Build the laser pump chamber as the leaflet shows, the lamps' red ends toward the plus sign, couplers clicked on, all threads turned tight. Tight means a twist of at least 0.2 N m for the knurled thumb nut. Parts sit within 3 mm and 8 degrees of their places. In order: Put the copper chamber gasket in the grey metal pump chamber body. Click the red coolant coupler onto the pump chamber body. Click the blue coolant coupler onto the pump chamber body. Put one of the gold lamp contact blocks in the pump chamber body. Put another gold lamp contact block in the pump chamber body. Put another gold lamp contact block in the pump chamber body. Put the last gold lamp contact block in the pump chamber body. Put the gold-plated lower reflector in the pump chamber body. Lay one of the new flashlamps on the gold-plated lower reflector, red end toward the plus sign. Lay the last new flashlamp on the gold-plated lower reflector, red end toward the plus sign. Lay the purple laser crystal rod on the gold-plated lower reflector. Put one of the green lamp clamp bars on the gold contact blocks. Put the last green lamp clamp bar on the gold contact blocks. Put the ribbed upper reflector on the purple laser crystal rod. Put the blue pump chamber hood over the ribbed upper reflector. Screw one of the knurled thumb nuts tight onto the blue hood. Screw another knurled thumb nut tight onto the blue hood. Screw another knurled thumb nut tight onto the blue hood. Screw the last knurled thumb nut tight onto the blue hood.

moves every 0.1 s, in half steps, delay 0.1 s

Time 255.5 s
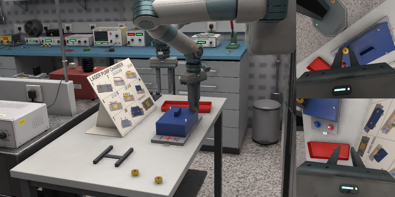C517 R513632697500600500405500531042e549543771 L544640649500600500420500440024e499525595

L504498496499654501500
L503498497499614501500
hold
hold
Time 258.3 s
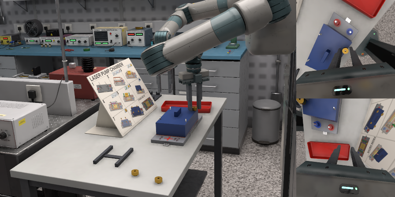C517 R513632697500600499405500531042e549543771 L544639648500600499589500545034e506566574

L503500497501340501500e536570482
L503498497500338503500
L503498497499340501500
L501498499500400500500
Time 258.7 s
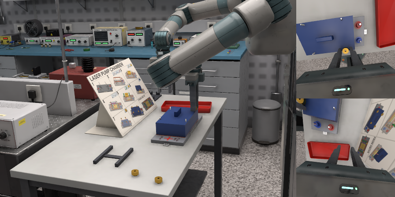C517 R513632697500600500405500531042e549543771 L544640648500600500523500597034e512577571

L501500499500496500485
L500500497500584500500e473454505
L501500499500634500500
L501500499500654500500
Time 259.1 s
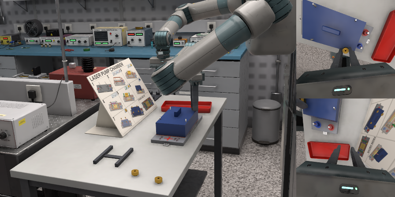C517 R513632697500600500405500531042e549543771 L544639648500600500499500600025e514580570

L501500499500660500500e458420518
L501500499500662500492
L501500499500662500500
L501500499500662500500
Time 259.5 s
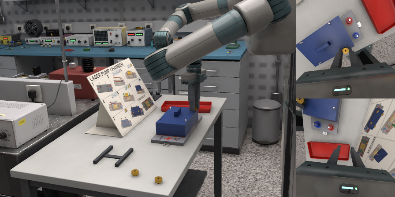C517 R513632697500600500405500531042e549543771 L544640648500600500575500566025e507568573

L503500500500662500500e472422529
L503500500500662500500
L503500500500662500500
L503500500500662500500e481424534
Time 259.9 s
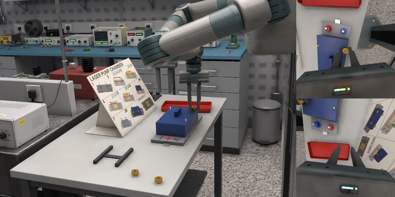C517 R513632697500600500405500531042e549543771 L544640648500600500599500483025e503556577

L504500498500662500500
L504500498500662500500
L504500498499662501500e490428543
L504500498499664501500
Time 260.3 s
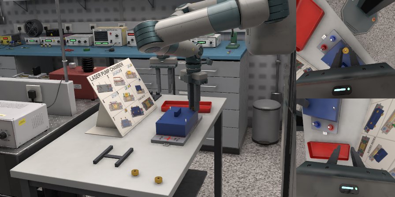C517 R513632697500600500405500531042e549543771 L544640648500600500549500413025e500544582

L504500498499664501500
L506500497499664499500e500424552
L506500497497662500500
L506500497497662500500
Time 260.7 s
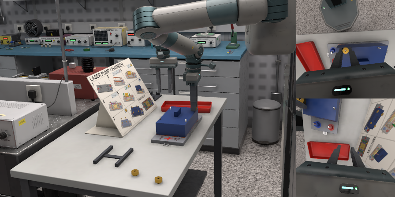C517 R513632697500600500405500531042e549543771 L544640649500600500462500407025e499533589

L506500497497662500500e510426562
L504500496497662500500
L504500496497662500500e519422570
L504500496499632501500
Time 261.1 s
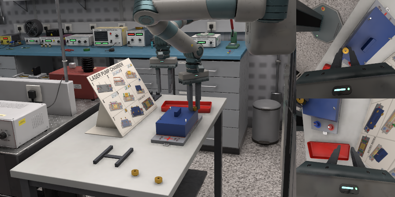C517 R513632697500600500405500531042e549543771 L544640649500600500404500471025e500521598

L504500496499584501500
hold
hold
hold
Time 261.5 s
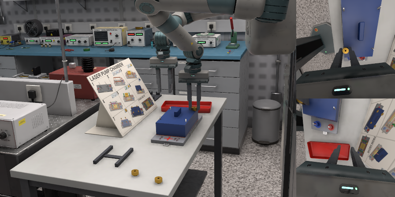C517 R513632697500600499405500531042e549543771 L544640649500600500404500528025e502513605

hold
L501500496499492501510
L503498497500452500508e488544461
L501496499500406500500e481572435
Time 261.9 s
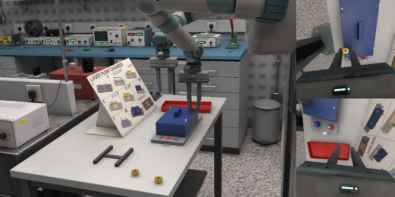C517 R513632697500600499405500531042e549543771 L544640648500600500404500529035e502513606

L500496497500368500500
L498498496500352500500
L501500496500346500500
L503500497500346503500
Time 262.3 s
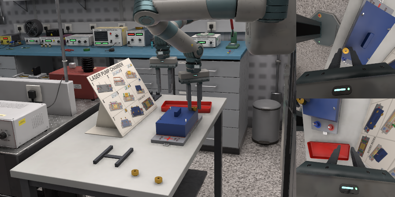C517 R513632697500600499405500531042e549543771 L544639648500600500405500470033e499524595

L503498500500344503500e497568451
L501498499500344503500
L501498499501344501500
L503500497501344501500e506568456
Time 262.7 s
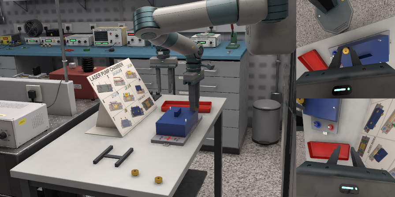C517 R513632697500600499405500531042e549543771 L544639648500600499460499408033e499536588

L503500497501344501500
L501500499501344501500
L501500499500344500500
L500500497500344500500e518568464
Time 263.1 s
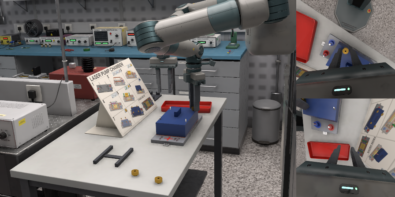C517 R513632697500600500405500531042e549543771 L544639648500600499543500410033e500547581

L503498497500344500500
L503498497501346501500
L503498497500352503500
L501500499500360503500e522556480
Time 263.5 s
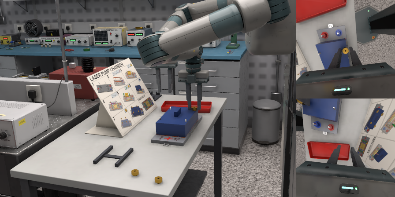C517 R513632697500600499405500531042e549543771 L544639648501600499596499474033e503558576

L501500499500360503500e518544484
L501500499501356501500
L501500499501350501500
L501498499500346500500e534566482
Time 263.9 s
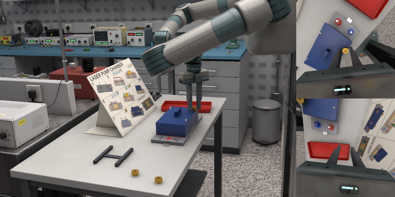C517 R513632697500600499405500531042e549543771 L544639648500600500587500549033e507567573

L501498499500344500500
L500498497499346501500
L503500497499406501500
L503500497499500501483
